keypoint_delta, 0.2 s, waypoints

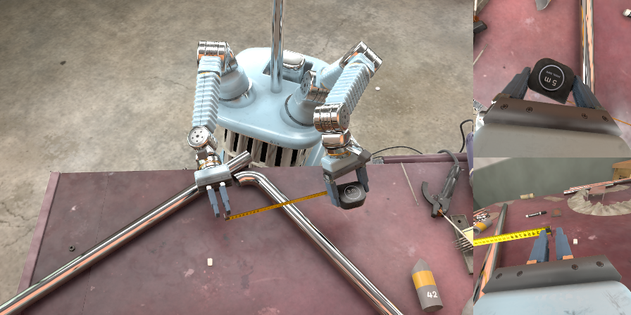R -90 1095 649, 26 13 -96, -96 0 -26, 18. L 251 1090 687, 25 84 -48, -88 0 -47, 82. Camera 1202, -4 80 60, 100 5 0

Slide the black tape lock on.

R486497537 L504499501501501506488501490
